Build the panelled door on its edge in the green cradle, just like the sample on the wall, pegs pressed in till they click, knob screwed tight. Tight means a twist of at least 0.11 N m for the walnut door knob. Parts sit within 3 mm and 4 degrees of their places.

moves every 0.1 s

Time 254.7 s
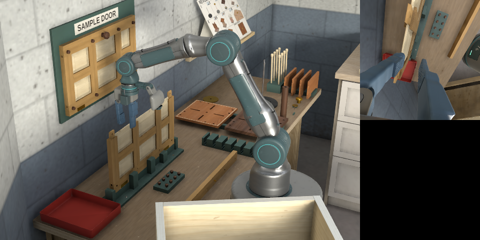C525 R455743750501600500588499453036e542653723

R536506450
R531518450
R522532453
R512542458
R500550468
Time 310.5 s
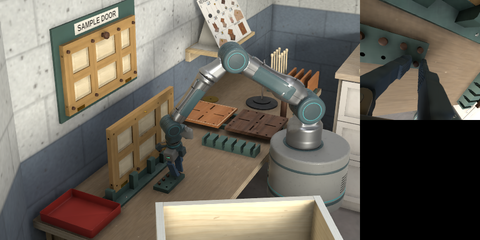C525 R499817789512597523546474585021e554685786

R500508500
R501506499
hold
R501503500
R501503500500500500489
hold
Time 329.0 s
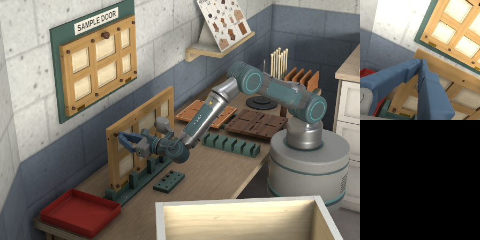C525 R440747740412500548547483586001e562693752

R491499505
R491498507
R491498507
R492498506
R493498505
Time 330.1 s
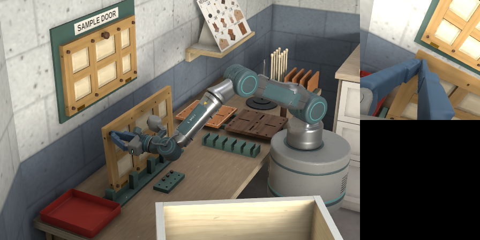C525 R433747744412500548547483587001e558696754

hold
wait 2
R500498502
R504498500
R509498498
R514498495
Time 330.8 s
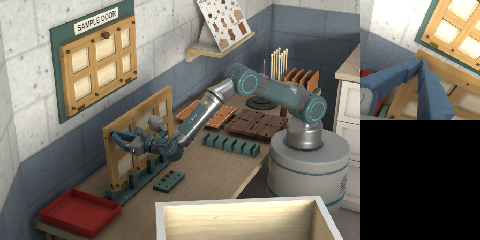C525 R435747743412500548547483586001e559695754

R523498490
R530500488499500499520
R533514500495503489500
R533530517491506478500
R533543530487509470500
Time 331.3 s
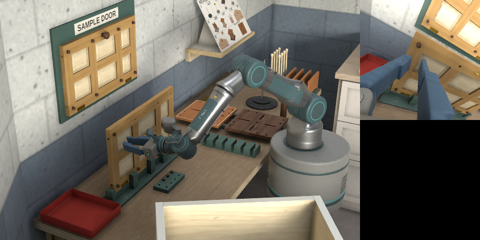C525 R450756744417522551548481586021e566686753

R533550537485511466500
R533552538484511464500
R534551537484510463500
R535550536483510463500
R536549535483511463500
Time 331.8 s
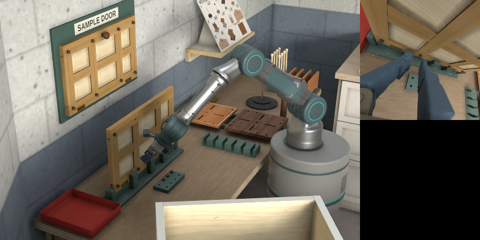C525 R468784763459577549549473583021e565679765

R536548535483511463500
R535547533484510464500
R531543528486509468500
R525537522488507475500
R516527513493504485500
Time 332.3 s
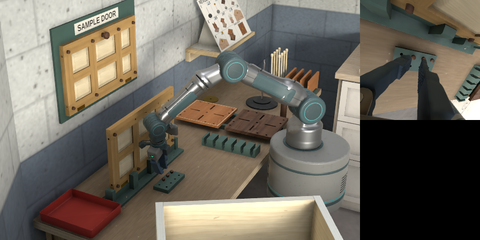C525 R483806777513595529545468583021e552691778

R507516505
R502506500
R501501500
hold
hold
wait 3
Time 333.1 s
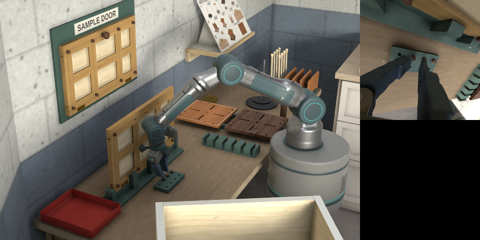C525 R483809778516595529545467583021e549694779

R501503501
R501509502499501501500
R501515502
R501516502
R500515501
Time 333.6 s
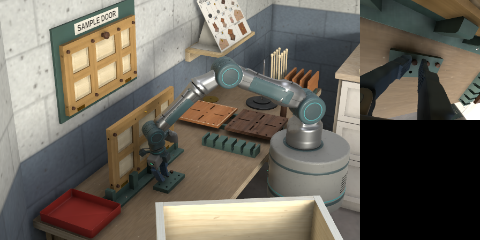C525 R483816778515595528546468583021e547697779

R501512500
R501508499
R501505499
R501504500
hold
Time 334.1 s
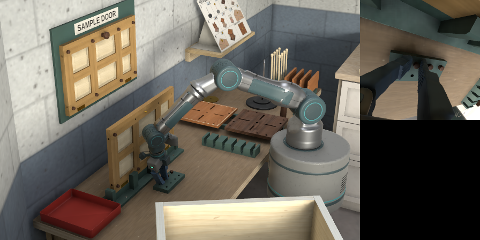C525 R483819778515595527546469583019e546700778

R501504501500500500490
hold
R501503501
hold
hold
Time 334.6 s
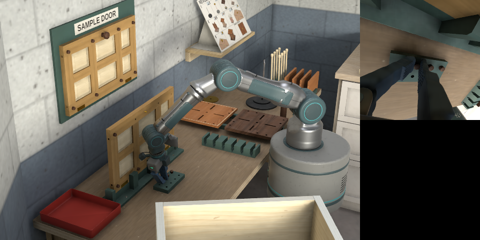C525 R483820778515595527546469583013e546700778

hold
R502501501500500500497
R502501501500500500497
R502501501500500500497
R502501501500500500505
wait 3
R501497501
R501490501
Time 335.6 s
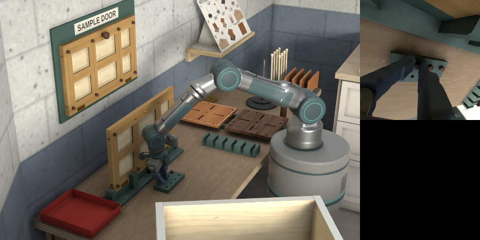C525 R483820778515595528546469583012e546700778

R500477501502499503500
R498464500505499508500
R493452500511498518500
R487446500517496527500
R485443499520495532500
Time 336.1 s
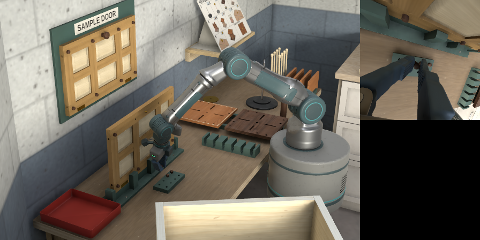C525 R479801778492591541551468580014e557684775

R484443498521495533500
R484442498521495534500
R484441498521495534500
R485439498521495535500
R485438497522496535500
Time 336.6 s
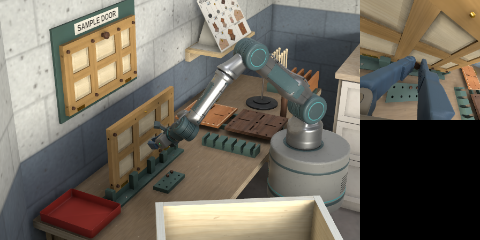C525 R471771777444550566562474574012e570674767

R486437496522496535500
R487441495520495534500
R486457499515496526500
R485476504510498516500
R486491507
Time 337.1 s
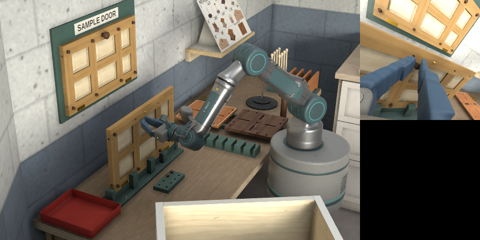C525 R463747776427498569568484572012e567679763

R490499507
R496499504
R500499502
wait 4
R501499501
hold
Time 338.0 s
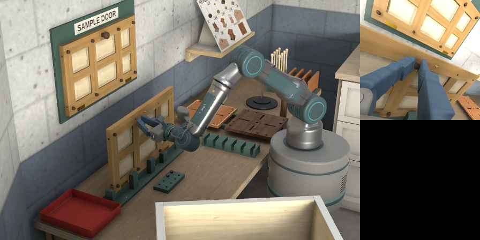C525 R460747778427496569568484571012e565680764

hold
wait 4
R502498500502500502500
R501498500504500504500
R501498500505500505500
R501497500504500505500
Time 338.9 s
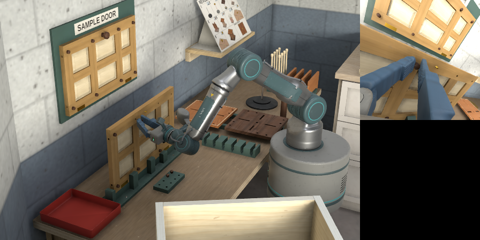C525 R460747778428489568569484570012e563683763

hold
R501498500501500501500
hold
hold
R499498502
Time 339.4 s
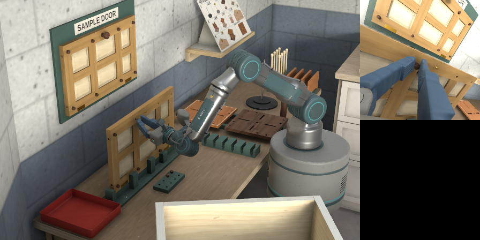C525 R460747778428487568569484570012e562684763

R497498503
R495498504
R495499504
R495499504
R494498505
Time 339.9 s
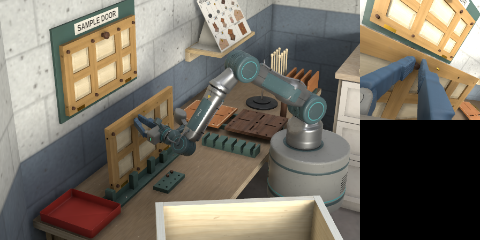C525 R456747780428487568569484570012e561685764

R492498506
R492498506
R493499505
R494499505
R495499504
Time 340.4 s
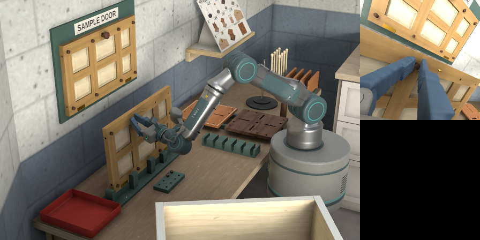C525 R453746782428486568569484570012e559687765

hold
hold
R501499501500500500510
R504499500500500500506
R504499500
hold
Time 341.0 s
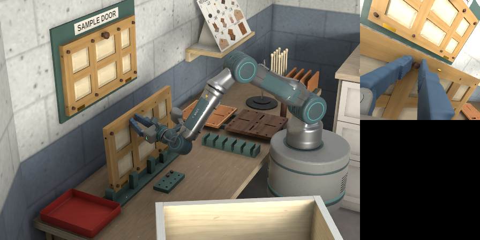C525 R453747781428487568569484570018e559686765

hold
R502498500
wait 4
R502498500
hold
hold
R501498500
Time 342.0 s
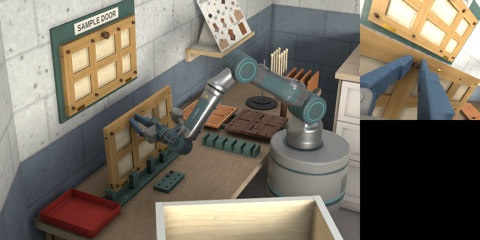C525 R453746781428487568569484570018e559686765

hold
hold
R504498500
R508498498
R513498496
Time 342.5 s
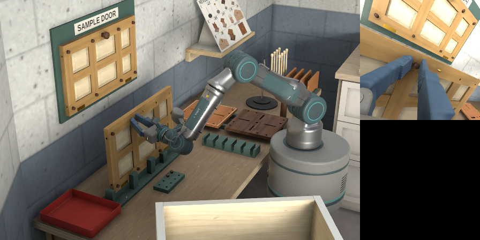C525 R454746781428487568569484570018e560686765

R516499494
R517499493
R516498492500499500488
R511498492499495498500
R503499494497490496500
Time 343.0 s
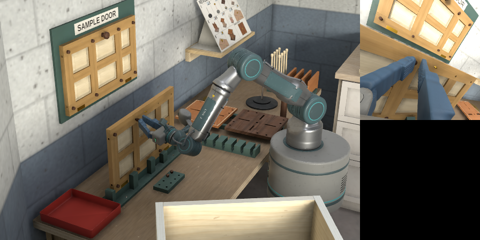C525 R462746776426488566567483573003e564682763

R498500494496486494500
R497501494496484493500
R496500496497488495500
R495499500498493497500
R492499503499497498500
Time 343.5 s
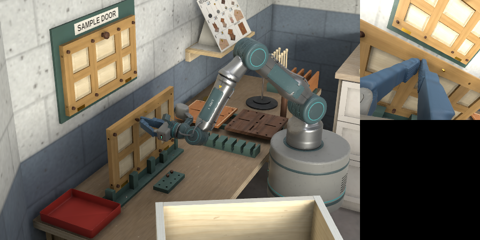C525 R459747774413498548548483586003e569674768

R491498506
R491498506
R491499506
R492498506
R493498505
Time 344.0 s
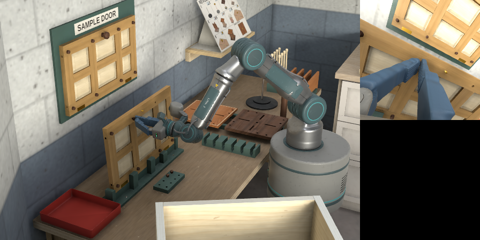C525 R454747777412499548547482586003e567675770

R493498505
R492499506
R493499505
hold
hold
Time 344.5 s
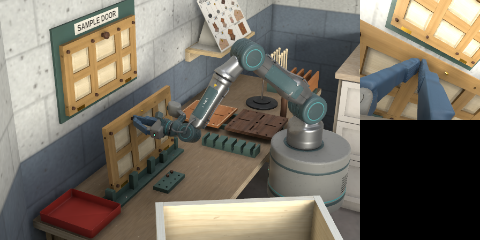C525 R452747778412499548547482586003e566676771

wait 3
R500499502
R504499500
R509499497
R514499494
R521498490
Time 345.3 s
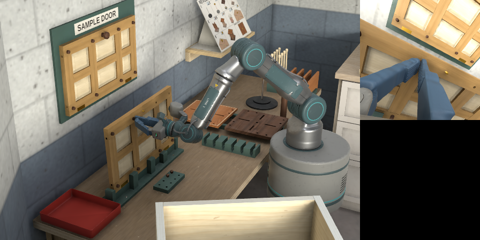C525 R455748776412499548547483586003e567675770

R527500489499500499518
R527511493496502491500
R525526501492505482500
R522537508489508474500
R520544512487509470500
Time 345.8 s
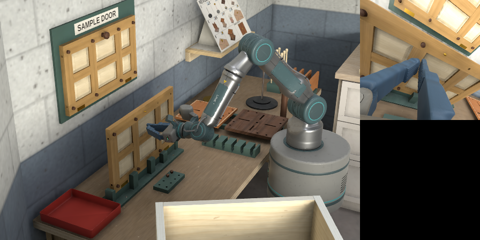C525 R467758774418524552548480585003e574669769

R518544513486509469500
R517542512486509469500
R518540510487508470500
R518539510487508471500
R519539510487508472500
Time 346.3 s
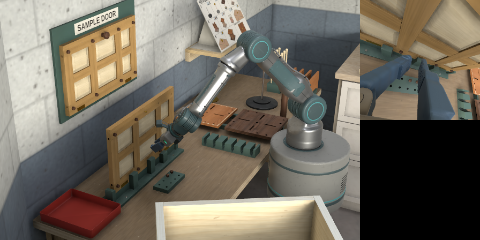C525 R476780780453572551549474583021e571669774

R519539510487509471500
R520540510486509469500
R521541510486509469500
R519539509487507473500
R516534506490506479500
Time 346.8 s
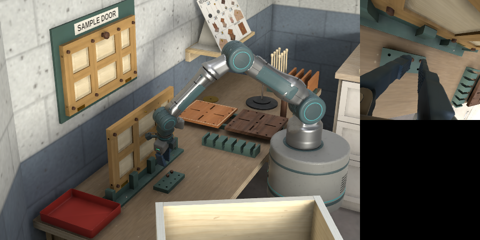C525 R485802785503594534546468583021e556683781

R510523503494504488500
R505514502
R502505501
hold
hold
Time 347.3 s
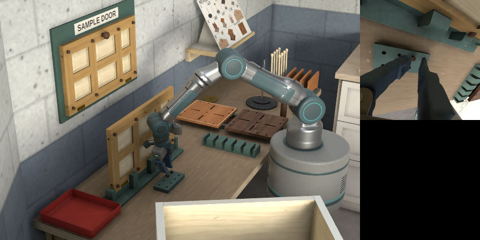C525 R487810786515595528546468583021e551689783

hold
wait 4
R502504501
R502509501
R501515501500499499500
R501516501
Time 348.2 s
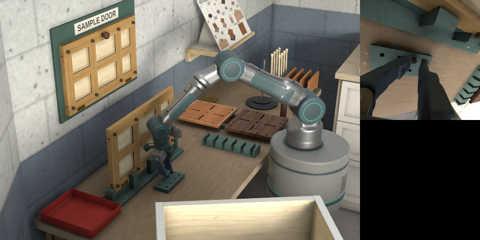C525 R487815786515595529545467583021e550692783

R501515501
R501511500
R501509500
R501506499
hold
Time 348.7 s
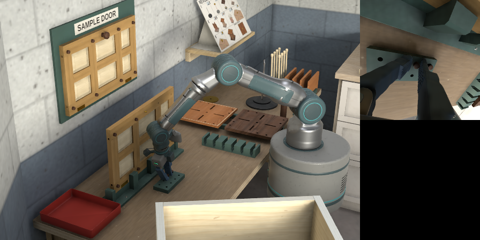C525 R487819786515595528545468583019e547695782

R502504501500500500490
hold
hold
hold
hold
R501501501500500500497
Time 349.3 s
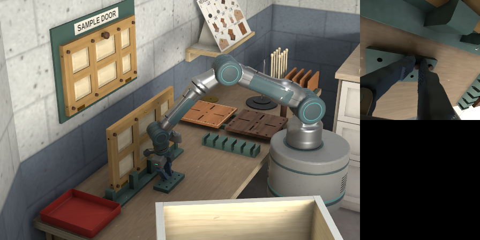C525 R487820786515595528545468584013e547696782

R501501501500500500497
R502501501500500500505
hold
R502501500
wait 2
R502497500
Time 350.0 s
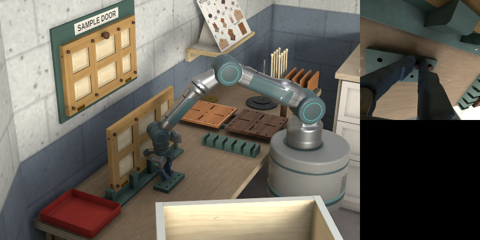C525 R487820786515595528545468583012e547696782

R502491501
R501479503501500502500
R501467505503500506500
R500459512509498514500
R500455519514497522500
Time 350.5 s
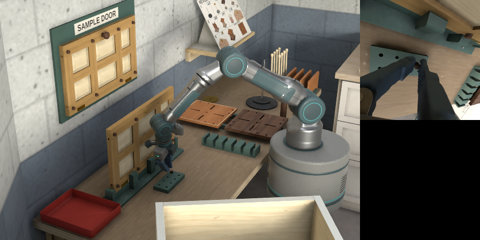C525 R487808788506594534547468582012e554685782

R500453522517496526500
R500453522517496527500
R499454520517496527500
R499454520516496527500
R499452521517496527500
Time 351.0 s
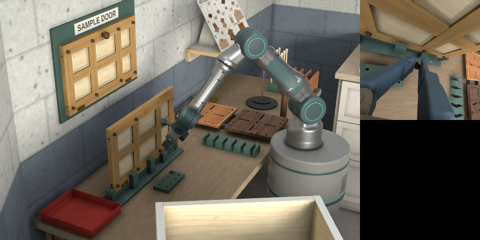C525 R487784800462572557557470576012e572667781

R500450522518496528500
R500447522519496530500
R501445522519496532500
R501442523520496533500
R501443522519496532500
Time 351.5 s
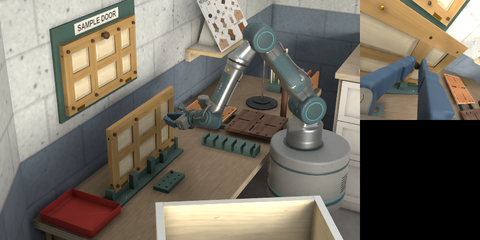C525 R487757811431522569566478572012e578662782

R496460518514496524500
R490479514509498514500
R489493511
R491499507502500502500
hold
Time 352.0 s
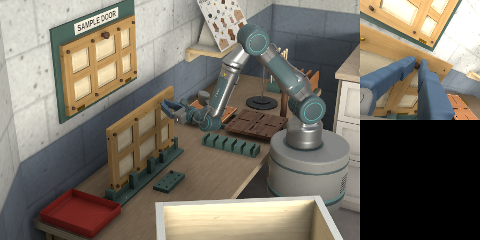C525 R482747818427496568568483572012e572666785

R500499501
hold
hold
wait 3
R499498502501503502500
R497497503502506504500
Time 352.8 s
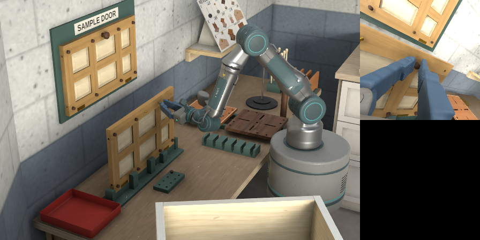C525 R482747818428495569569483571012e571667784

R496498503502505503500
R496498503
R497498504
R496499504
R494499505
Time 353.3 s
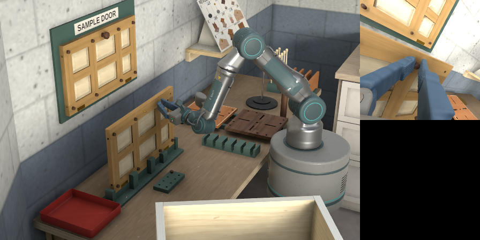C525 R479747820431491572572484567012e568669784

R492499505
R492499505
R493499505
R493498505
R493499505
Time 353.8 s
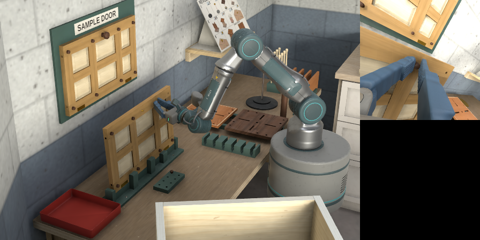C525 R475747822431492572572484567012e566671786

R496499504
R497499503
hold
hold
R501499501500500500510
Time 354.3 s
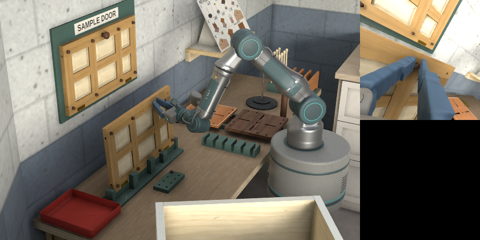C525 R474747822431492572572484567012e566671786

R503499500500500500506
hold
hold
hold
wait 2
R505498499
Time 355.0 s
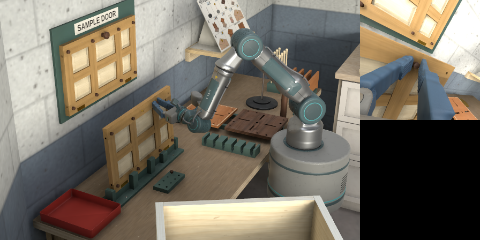C525 R475747822431492572572484567017e566670786

R509498497
R514498494500500501500
R518498492500500501488
R518498492
R516499492500498500500
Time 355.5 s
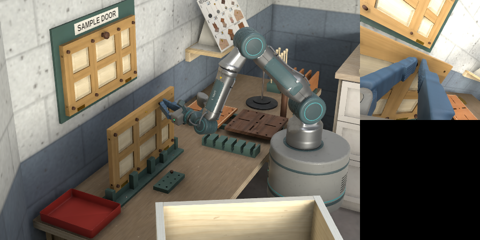C525 R482747818431491571572484568002e569669784

R508499493499492498500
R502500494498486497500
R498500495497483496500
R497500494497483496500
R496500497498487497500
